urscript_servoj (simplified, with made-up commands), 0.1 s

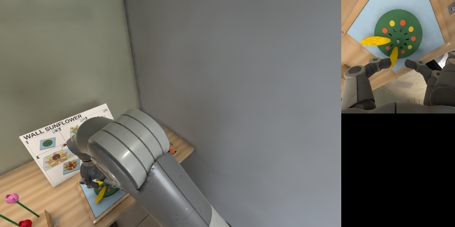R joints -58 30 -11 100 -5 64 118, 398 423 73, -9 1 -100, -9 -100 0, 32, tips 0 -29 158, 30 125 157, 0 27 160, -30 124 157. Torso joints 687. Base. Camera 26 146 751, 80 -10 -60, -13 -99 0
servoj([-1.0132, 0.5322, -0.1992, 1.7372, -0.0880, 1.1113, 2.0650])
rq_move(201)
set_thumb([0.000, -0.029, 0.158])
set_index([0.030, 0.125, 0.157])
set_middle([0.000, 0.027, 0.160])
set_ring([-0.030, 0.124, 0.157])
set_torso([0.687])
set_base([0.000, 0.000, 0.0000])

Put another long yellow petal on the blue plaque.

servoj([-0.8905, 0.5251, -0.1227, 1.7377, -0.1387, 1.1078, 1.6827])
rq_move(202)
set_thumb([0.000, -0.028, 0.158])
set_index([0.030, 0.124, 0.157])
set_middle([0.000, 0.027, 0.161])
set_base([0.000, 0.000, 0.0003])
